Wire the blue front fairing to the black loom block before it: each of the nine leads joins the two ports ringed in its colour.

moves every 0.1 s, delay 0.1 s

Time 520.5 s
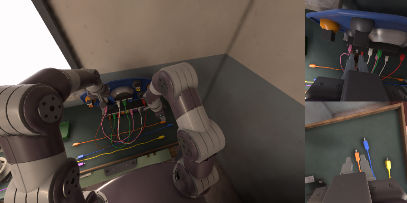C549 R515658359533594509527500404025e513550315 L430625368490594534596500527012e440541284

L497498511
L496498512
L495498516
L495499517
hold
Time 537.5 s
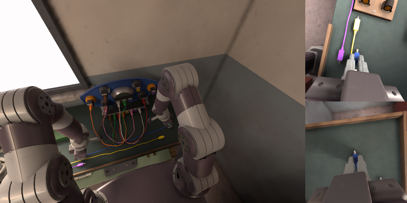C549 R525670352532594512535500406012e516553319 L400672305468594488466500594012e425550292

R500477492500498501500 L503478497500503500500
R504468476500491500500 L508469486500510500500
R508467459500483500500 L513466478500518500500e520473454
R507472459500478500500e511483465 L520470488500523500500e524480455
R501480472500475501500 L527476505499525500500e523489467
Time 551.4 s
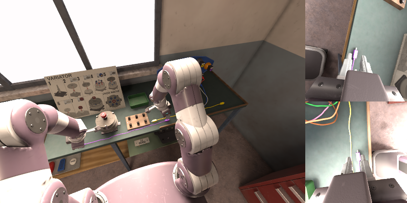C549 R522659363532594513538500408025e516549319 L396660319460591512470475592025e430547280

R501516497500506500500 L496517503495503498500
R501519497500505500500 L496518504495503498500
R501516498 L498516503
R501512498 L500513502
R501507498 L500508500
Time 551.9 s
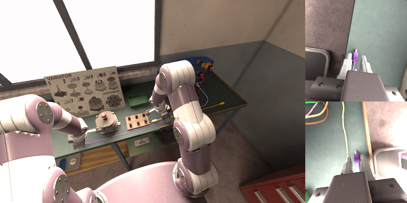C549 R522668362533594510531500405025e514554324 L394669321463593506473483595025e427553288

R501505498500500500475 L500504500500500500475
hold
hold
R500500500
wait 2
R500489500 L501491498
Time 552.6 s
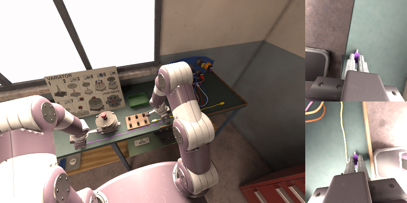C549 R522670362533594510531499405012e514555325 L394671321462593506472483595012e426554289

R499476500501500501500 L502480496
R500458499 L502463495
R500445499502500501500 L502451495
R499438499503500501500 L503445497
R499438498505500502500 L503445498
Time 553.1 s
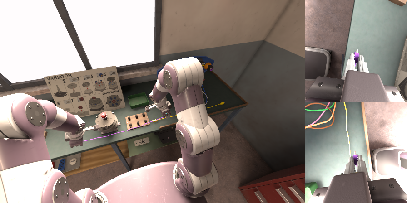C549 R522651361531594513531503405012e519543310 L395654320462592507473482594012e431542277

R501439495505501503500 L503445498
R506441489504501504500 L506446495499500498500
R516457475501501507500 L514454485499501494500
R523474463499502509500 L522465475499502490500
R523487464498502508500 L523479474499502490500
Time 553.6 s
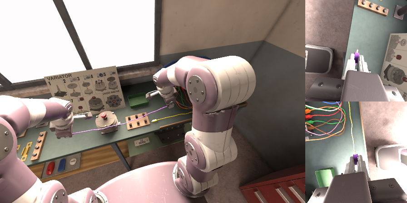C549 R524626356525595519530511405012e527534290 L398630317465594507473483595012e437534261

R516493474499501506500 L518490479499501491500
R508497487 L510497489
hold
hold
hold
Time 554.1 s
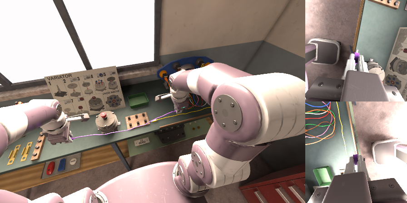C549 R531622345517597518527513405012e532532277 L405624309476597506473487595012e441532250

hold
B501497500
B502491500
B504482500
R503501501 B506474500
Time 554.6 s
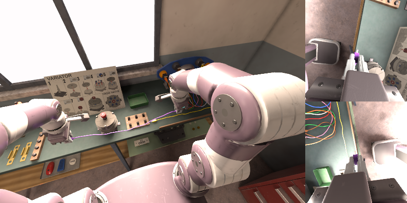C548 R531622345517597518527513405012e533532278 L405625310477597506473487595012e442532251

B508466500
B510459500
B511452500
B512446500
B513442500
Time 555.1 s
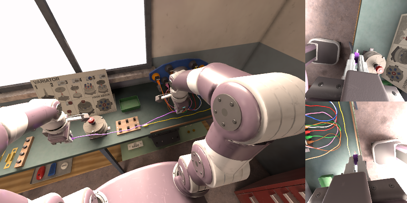C548 R531622345517597518527513405012e535532279 L405625309476597506473487595012e444532252

B515437500
B516433500
B516431499
B517429499
B517428500
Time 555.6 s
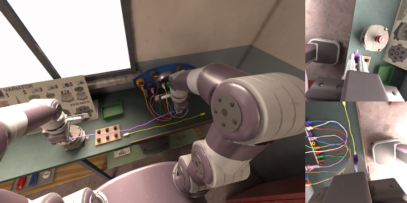C549 R531622345517597518527513405012e535532279 L405624309476597506473487595012e444532252

B517428500
B517427500
B516429500
B516432500
B515437500
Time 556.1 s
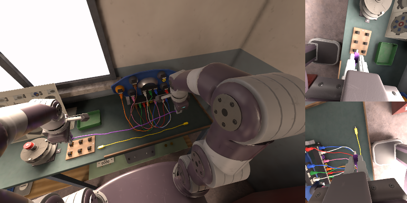C549 R531623345516597517527513405012e534532279 L404624309476597506473487595012e443532252

B514440500
B512446500
B511451499
B510458499
B508465500
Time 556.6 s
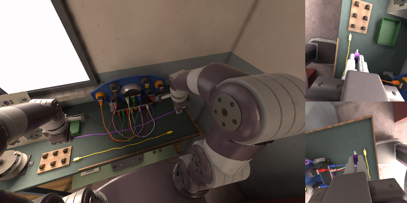C549 R531623345516597517527513405012e533532278 L404624309476597506473487595012e442532251

B507472500
B505480500
B503488500
hold
hold
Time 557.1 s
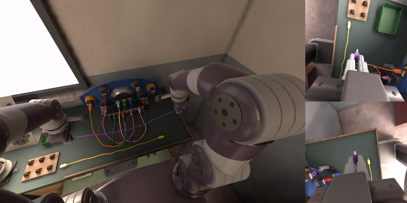C549 R531623345516597517527512405012e531532277 L404624309476597506473487595012e440532250

hold
hold
hold
R499501503500496500500 L508501507499505500500
R496502506501492499500 L516503514498511500500
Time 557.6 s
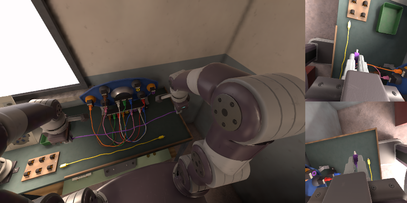C549 R531622345517597518527513405012e532532277 L405624309476597506473487595012e441532250

R492504510501488499500 L527506524496518501500
R491505512501484499500 L535508531496524501500
R490506515501481499500 L540508536496527502500
R489506516501480499500 L541508537496528502500
R488506516502479500500 L541509537495528502500
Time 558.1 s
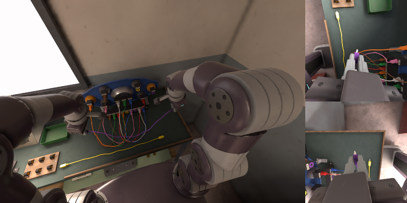C549 R527625352514596523552513416012e530532283 L421628324475597508511495599012e441534263

R487505516502479500500 L541509537496528502500
R487506515502479499500 L541509538497528503500
R487506515502479499500 L541508538497528503500
R487506516502478500500 L541508538497528504500
R488506515502479500500 L541508537498528504500
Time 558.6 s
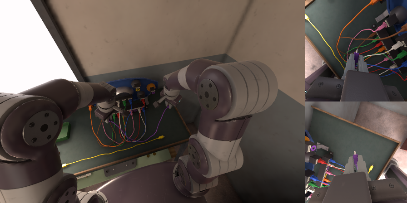C549 R521628359506596529578513439012e529533289 L441632341474596512553503585012e446538276

R488506515503479500500 L541508537499528504500
R487505515503479500500 L542508538500529504500
R486505515502479501500 L542508538500529505500
R486505514502479501500 L539511536500528505500
R487506514503479501500 L529523528501522504500
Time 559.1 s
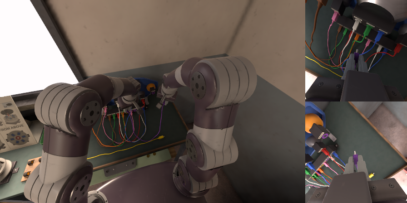C549 R513632369494595532596515476012e527536298 L464638362474594523588513545012e459549293

R487506514503478500500 L517536519501516502500
R486505515502478500500 L506538509501508501500
R486505515502479501500 L498533502501503500500
R487505514502482501500 L495528498
R489505513502486501500 L496525497
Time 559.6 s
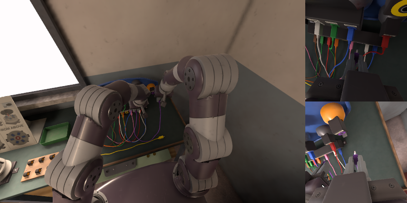C549 R507635377481593530598515514012e527540307 L470655368476593528595516527012e463558301

R491504513501490501500 L500523499
R493504512501494501500 L503522500
R495502509501497500500 L503516501
R497501505 L501510499
R498499501 L500505498
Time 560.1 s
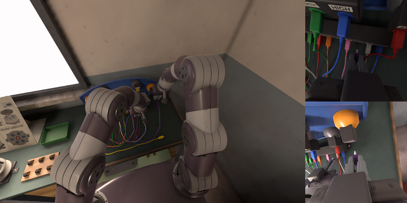C549 R503638383476593529595516527012e526543313 L471666369476593529595516527012e465564304

hold
hold
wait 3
R499498499
hold
hold
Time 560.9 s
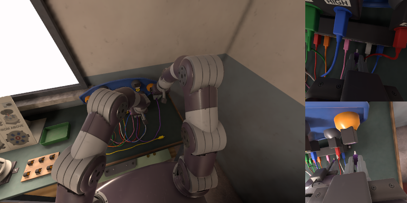C549 R503638384476593529595516527012e526543313 L471667368476593529595516527012e465564305

hold
R496499504 L497497505
R494499509501499500500 L495496510
R494499511 L494497511
R495498510 L496499510
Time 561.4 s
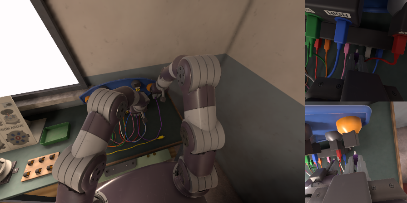C549 R501638387476593529595516528012e525544315 L469666372476593528595516527012e464565306

R496499509 L497499510
R496499510 L496499510
R495499511 L495498512
R494500513 L494498514
R494500515 L494498516
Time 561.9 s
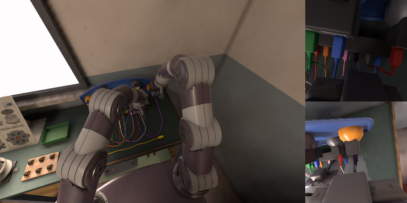C548 R499637393476593528595516528012e523547321 L468666377477593527595516527012e463568311

R494500516 L494498517
R493500516
R494500515
R495500511 L496499512
R497500506 L497499507
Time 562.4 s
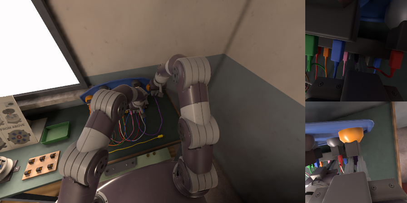C548 R499637395477593527595515528012e522548324 L467666379477594526595516527012e462570314

R498501501 L499500502
R499501497 L500500498
R499501497 L499499497
L499499498
L499499498
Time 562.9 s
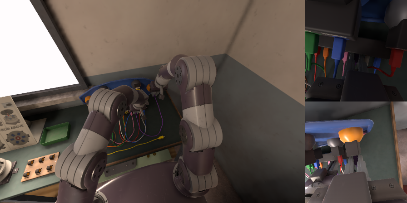C549 R500637391476592530595515528012e524546317 L468666375477593529595515527012e463567308

hold
R499499498500500500500 B500500500
hold
hold
hold
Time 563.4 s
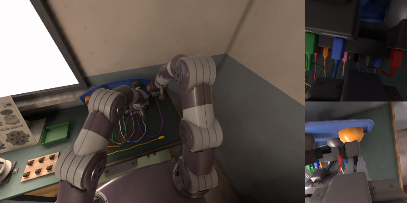C549 R500637391476592530595515528012e524546317 L468666375477593529595516527012e464567308

R499499498500500500510 L499499498500500500510
R499499498500500500507 L499499498500500500505
hold
hold
R500498499 L500499499
R501495498 L502493496
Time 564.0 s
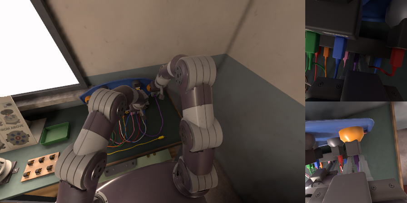C549 R500637391476593530595515528019e524546317 L468666375476593529595516527017e464567308

R502491495 L504484492
R503488492500501499500 L502478487
R503487490500503499500 L499476484
R503488487500506499500 L500464487
R504491484500509498506 L503451493500499500508
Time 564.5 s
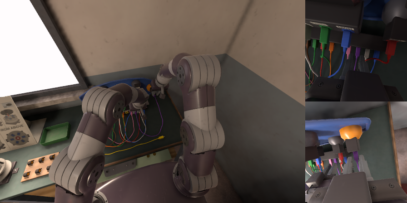C549 R502633388478593530596515525019e525542312 L469657370476593529595516527017e463558301

R504496480501514497500 L491454487500493499500
R504501476501519497500 L473468474500484497500
R503504473500521497500 L458483463501478497500
R503506472499522496500 L452491459502476497500
R504509473499522496500 L451494459502476497500
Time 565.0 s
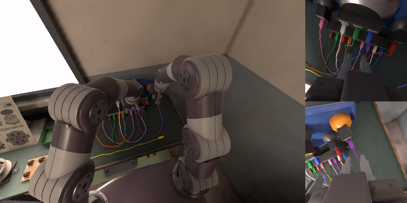C549 R504633377492593536599510496025e523538302 L458640359474593525587512548025e454546288

R504511473499522497500 L451495459502476497500
R504513472499522498500 L451495459502475498500
R504514472499522498500 L451496458502475498500
R505516471499522498500 L452500458502476498500
R505517471499522499500 L453506459502476499500
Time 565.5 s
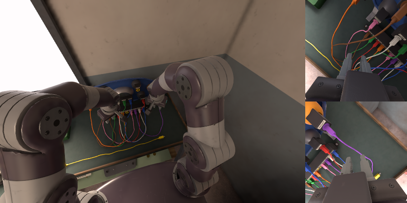C549 R506640363510594534591505459025e520538299 L433638339470594517559504580025e444538274

R504516472499522499500 L454513460502476500500
R504516472499522499500 L455518460501476501500
R504516471499522499500 L456520460500477501500
R504516471499522499500 L456521459500477501500
R504516471498522499500 L457521460500477501500
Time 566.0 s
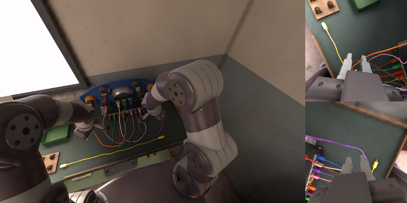C549 R508648350522594527571504430025e517540298 L411645321467594508526501597025e438538271

R504516471498522499500 L457521460501476501500
R504515473498521499500 L457521461501477501500
R503514474499520500500 L457521460501477501500
R502512478499517500500 L464517466500481501500
R502509483499512500500 L474512475500485501500e480508503
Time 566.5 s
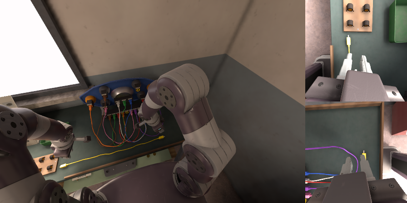C549 R509657335532594514537501407025e511544300 L386658300467594494482500598025e425544273

R502505490499507500500 L485506486500492501500e488505503
R502502495 Le494503501
L500500498500499501500
hold
hold
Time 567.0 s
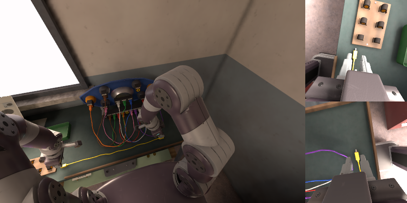C549 R510659331533594510528500404025e511544301 L381660295467594491472500596025e422545273

L500499500
hold
hold
R501500500 L501499501
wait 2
R501499500
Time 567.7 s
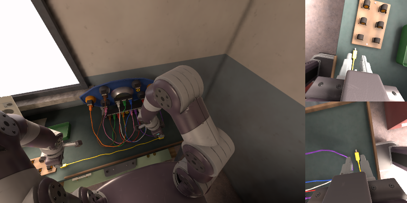C549 R510659332533594510528500404025e511545301 L381660295467594490472500596025e422545273

hold
R501502499 L501501499
R501507499500499500500 L500506499
R501513498 L500513498500499500500
R501518498500498500500 L500518497499498500500
R501518498 L501519498
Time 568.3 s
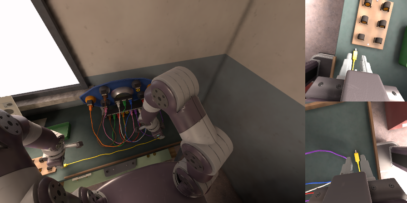C549 R510664331533594510530500405025e508548304 L381666295467594489470500595025e420549276

R501516498 L501516499
R501511499 L501512499
R501507499 L501507499
R501504499500500500475 L501504499501500500475
hold
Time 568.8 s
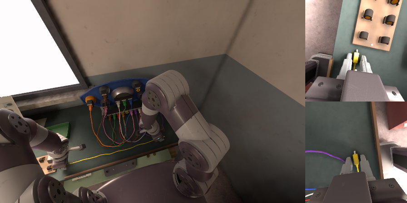C549 R510670331533594510530500405012e506552307 L381672294468594489470500595012e418553278

hold
hold
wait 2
R499490500500499501500 L503489501
R497479502500497501500 L508479504500503500500
R493470510501489501500 L524477515500512500500
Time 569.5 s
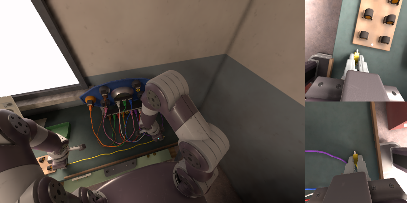C549 R510667331532594511531500405012e508549304 L382669295467594490470500595012e420550276

R488468518502481501500 L540483526500520500500
R485470524502476501500e507490489 L550490530500525500500e529490503
R484474526502474501500 L555494528501527499500
R484476526502474502500 L557496524501528498500
R484477525503474503500 L558497521502528498500
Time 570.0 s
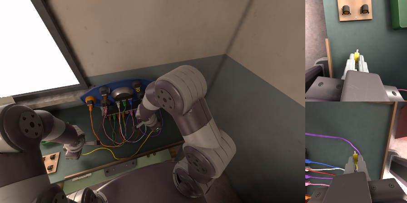C549 R503654342525594524564503423012e513542298 L404663307465594503508500600012e435546275

R483476525503474503500 L558497520502529498500
R483476524502474502500 L558497519501528497500
R482476524502474503500 L559496520500528497500
R482477524501474503500 L560496521500528497500
R483476524501474503500 L560496521500529497500
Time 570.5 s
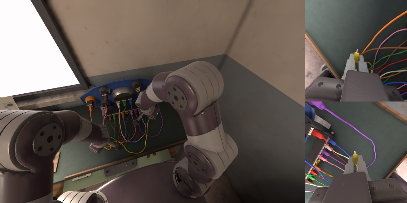C549 R494641355506594535591509460012e518538296 L434661317473594520555498583012e447544274

R483476524501474503500 L558497523500528496500
R482476524501474503500 L553497532501527496500
R482477523501474503500 L545497543501525495500
R482477523501474503500 L535499553501522495500
R483479523500476503500 L528501559502519495500
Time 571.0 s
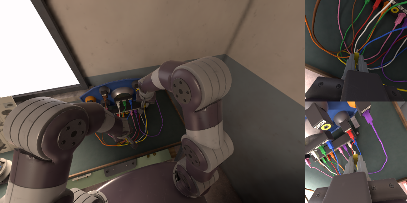C549 R485629367486593534599513505012e519537299 L461659334490595529587494550012e454545284

R486486521500482502500 L524505559503517495500
R489494518500489501500 L519508552505515495500
R494498512501495501500 L503509535505509497500
R496499506 L487507520504503498500
R498499502 L479504512
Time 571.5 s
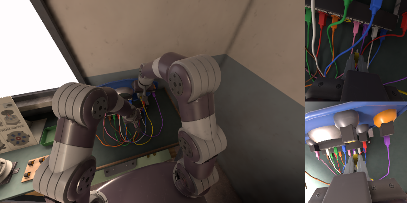C549 R479625376476593529595516527012e518540304 L469663357504594535595486527012e455552298

L477502510
L477504510
L480506510
L485507507
L491506504
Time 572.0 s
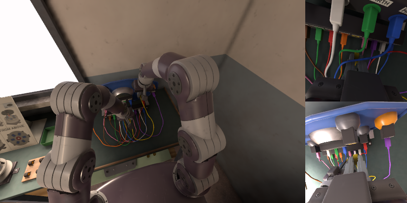C549 R479625377476593529595516527012e518540305 L458666363505593536595485528012e449555303

hold
hold
hold
L500500499
hold
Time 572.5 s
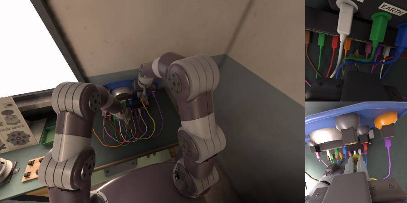C549 R479625377476593529595516527012e518540305 L456668364504593536595485528012e449556303

hold
hold
R499499498 L500499498
hold
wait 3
R499499504 L499498505501501499500
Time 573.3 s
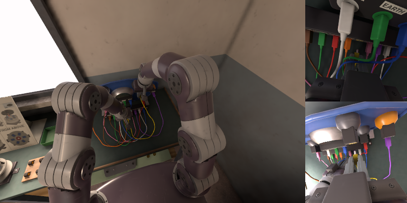C549 R479625377476593529595516527012e518540305 L456668364504593536595485528012e449556303

R497499510501499499500 L497497511
R496499512 L496498513
R496499511 L496499512
R497499509 L497498511
R497499510 L497498511
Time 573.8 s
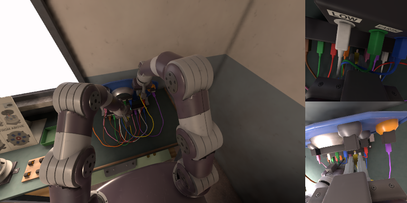C549 R477624382477593530595515528012e516542309 L455667369505593537595484527012e448558306

R496500512 L497499512
R496500514 L496499514
R495500516 L495499516
R495500517502500501500 L495499517
L496499517
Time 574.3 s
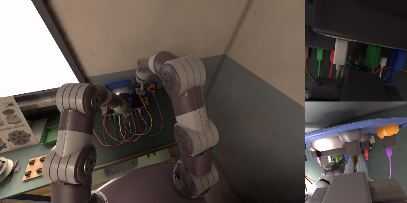C548 R476624387477593528595515528012e514545316 L453667374506594535595484527012e446560311

L496499516
R497500512 L497500511
R498501507 L499500506
R500501502 L500500501
R501501498 L501500497
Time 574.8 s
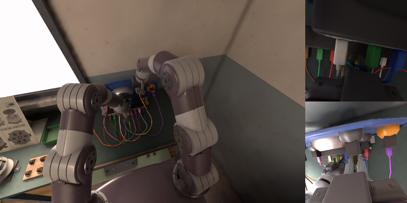C548 R476624386477593528595515528012e515544314 L454667374505593536595484527012e446559309

R501501498 L501500497
L501500497
L501500497500500500500
hold
hold
